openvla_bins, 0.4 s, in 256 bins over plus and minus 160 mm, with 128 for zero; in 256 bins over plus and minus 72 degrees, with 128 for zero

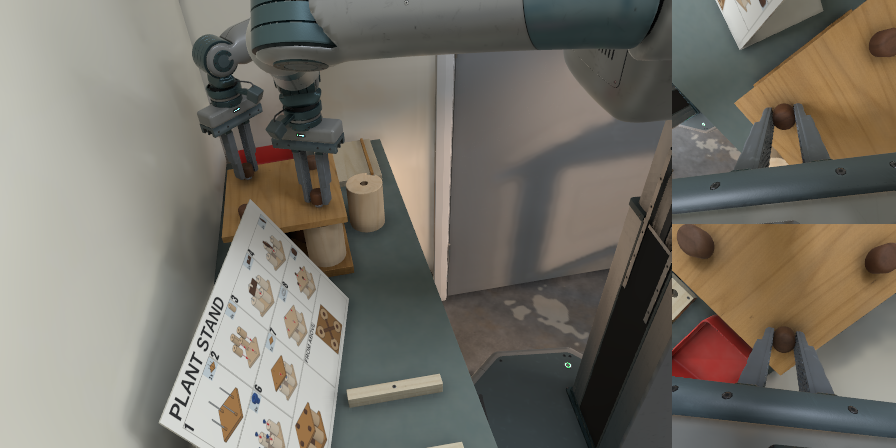R -202 -123 1119, 11 77 63, -66 53 -53, 28. L -37 -57 1008, 12 77 62, -93 -14 34, 28. Base. Camera 768, -12 -77 -63

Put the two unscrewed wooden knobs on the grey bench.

127 123 125 128 128 128 0 127 123 124 128 128 128 0 128 128 128
